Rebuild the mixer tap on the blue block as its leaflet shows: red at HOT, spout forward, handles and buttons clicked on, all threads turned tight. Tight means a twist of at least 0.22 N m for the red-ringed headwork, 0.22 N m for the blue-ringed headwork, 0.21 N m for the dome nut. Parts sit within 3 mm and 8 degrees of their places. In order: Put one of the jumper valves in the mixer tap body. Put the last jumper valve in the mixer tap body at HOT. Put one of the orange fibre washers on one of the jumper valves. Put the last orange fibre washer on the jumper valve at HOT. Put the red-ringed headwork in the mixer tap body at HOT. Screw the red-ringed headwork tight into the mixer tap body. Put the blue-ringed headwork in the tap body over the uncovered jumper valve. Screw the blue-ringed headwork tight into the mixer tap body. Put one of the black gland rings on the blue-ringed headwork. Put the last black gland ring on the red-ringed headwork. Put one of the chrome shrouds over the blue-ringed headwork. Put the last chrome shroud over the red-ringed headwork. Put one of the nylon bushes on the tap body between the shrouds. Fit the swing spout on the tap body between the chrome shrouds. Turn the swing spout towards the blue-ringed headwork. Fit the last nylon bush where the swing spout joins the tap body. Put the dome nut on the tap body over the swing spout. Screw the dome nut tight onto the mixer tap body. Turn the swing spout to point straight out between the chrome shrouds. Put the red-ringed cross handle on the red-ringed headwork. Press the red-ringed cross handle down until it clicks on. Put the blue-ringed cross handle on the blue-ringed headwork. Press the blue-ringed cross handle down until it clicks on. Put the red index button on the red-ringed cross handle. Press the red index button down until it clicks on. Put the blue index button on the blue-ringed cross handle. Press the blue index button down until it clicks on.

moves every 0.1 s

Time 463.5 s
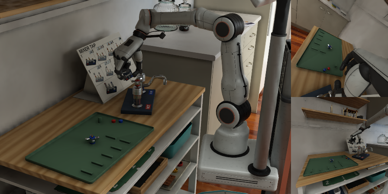C523 R480666685501600501427501432022t524536654i524597656m509562604r486557592l470555583e583595650

R477507456499493500500r500501502
R476510456499493501500
R477511457499494501500
R477512457499493501500
R477514458499493502500
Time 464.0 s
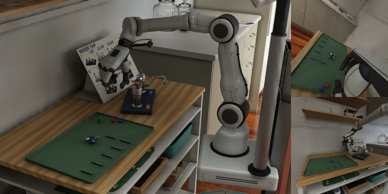C523 R467672661502600501436502423021t524536654i524597656m509562605r486557594l470555584e578596649

R477515459499493502500
R478516458499493501500
R478517459499494501500
R478519460499494501500
R478521460499494502500
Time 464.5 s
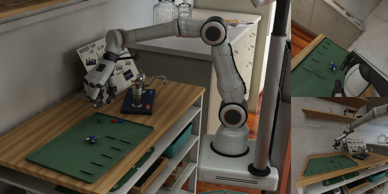C523 R455681638502600501446501416021t524536654i524597656m509562605r486557594l470555584e567598647

R479523461499494502500
R480525463499494501500
R484526470499495501500
R487526476499496502500
R493524486
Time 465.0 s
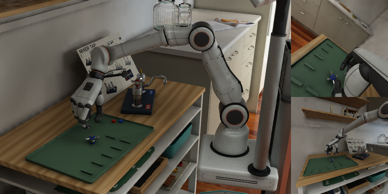C523 R446694619501600501455501411021t524537654i524597656m509562605r486557594l470555584e555603644

R497520495499499501500
R500511499
R501503501
hold
hold
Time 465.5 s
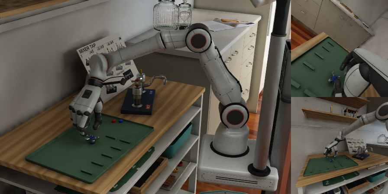C523 R445700618501600500456500410021t524537654i524597656m509562605r486557594l470555584e553604644

R500508502
R501516503500501501500
R501520502
R501517500
R501514500
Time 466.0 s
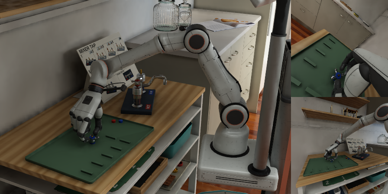C523 R445708618500600500455500410021t524537654i524597656m509562605r486557594l470555584e551606645

R501509501
R501504501
hold
R501499500
hold
Rt500503500i500497500
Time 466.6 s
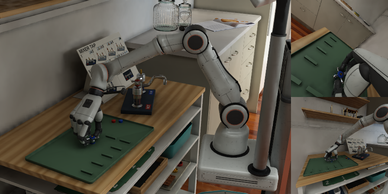C523 R445711618500600500455500411021t524537654i524597656m509562605r486557594l470555584e550606645

Rt500505500i500495500
hold
Ri500495500
Ri501495500
Rt500501500i501495500
